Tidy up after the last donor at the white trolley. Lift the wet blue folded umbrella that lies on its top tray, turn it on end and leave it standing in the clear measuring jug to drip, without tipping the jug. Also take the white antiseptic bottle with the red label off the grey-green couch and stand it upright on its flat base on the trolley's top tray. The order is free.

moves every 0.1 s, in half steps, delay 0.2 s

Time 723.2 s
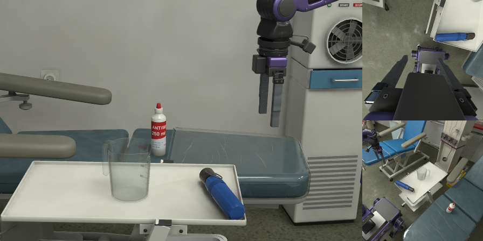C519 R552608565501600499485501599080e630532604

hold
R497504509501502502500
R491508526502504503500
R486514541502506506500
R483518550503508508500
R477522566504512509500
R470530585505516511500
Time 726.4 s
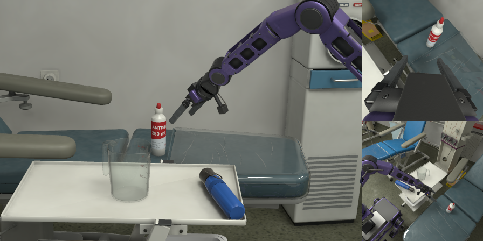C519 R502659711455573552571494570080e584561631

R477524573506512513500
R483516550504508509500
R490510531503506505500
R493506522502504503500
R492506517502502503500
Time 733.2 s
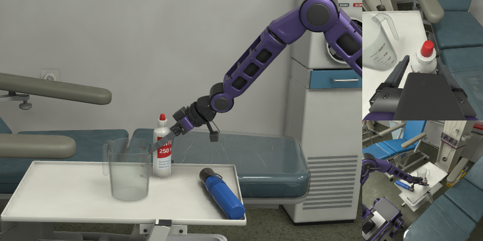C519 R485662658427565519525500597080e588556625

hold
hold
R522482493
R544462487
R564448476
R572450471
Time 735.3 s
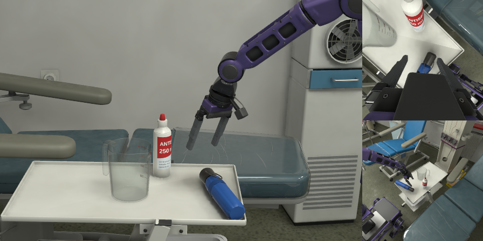C519 R520654633479597515584510554080e604543602

R528506469482528481500
R527506472483524482500
R522504476486520486500
R515504483489514491500
R508502490494510494500
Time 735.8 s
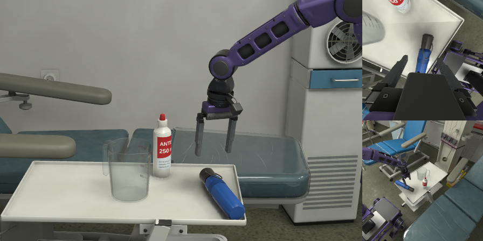C519 R527655626496600504594502534080e601545602

R506502494497506495500
R504502495498504497500
R503500498
hold
hold
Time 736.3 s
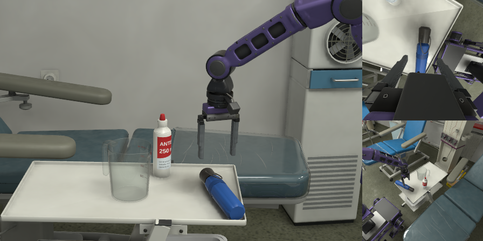C519 R529656624500600501596500529080e600546602

R500526500
R500554500
R500570500
R500574500498500501500
R500578500497502499500
R500574500
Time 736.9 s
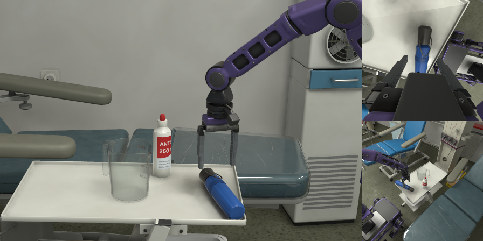C519 R529667624500600500596500529080e594551602

R499558498
R500540500
R500520500
hold
hold
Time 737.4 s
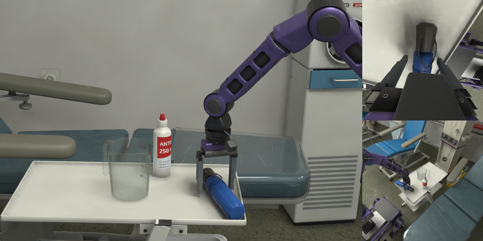C519 R529683624500600499596500528080e587557602

R500498500500500500460
R500500500500500500460
R500500500500500500460
R500502500500500500460
R500500500500500500460
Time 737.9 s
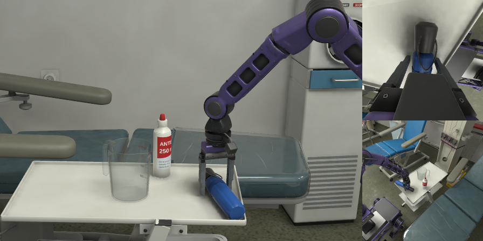C519 R529683624500600499596500528051e587557602

R500500500500500500490
R500500500500500500490
R500500500500500500490
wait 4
R498472501
R496440501501500502500
R486414500509496506500
R472402502518494512500
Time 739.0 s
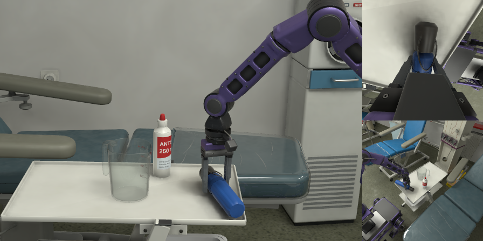C519 R528677624500600500596500528051e590554602

R460398501526492517500
R452400504529490519500
R449402503529490519500
R447400504529490519500
R449402503532490519500
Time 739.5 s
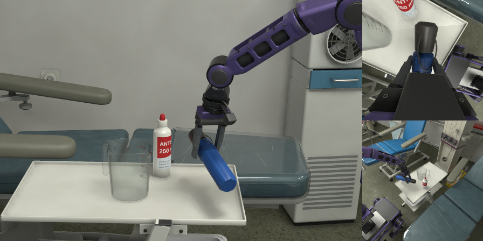C519 R517651625484596522593507536051e602546593

R449402503532490519500
R449400503531490520500
R449400503531490520500
R447406500531490520500
R442414500531490520500
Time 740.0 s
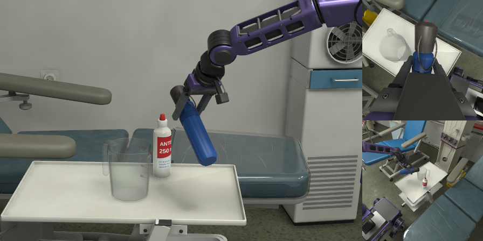C519 R503624626464581546587512548051e609545583

R441430501531490520500
R442444500532488519500
R448460499532488519500
R456472498531490520500
R458480499531490520500
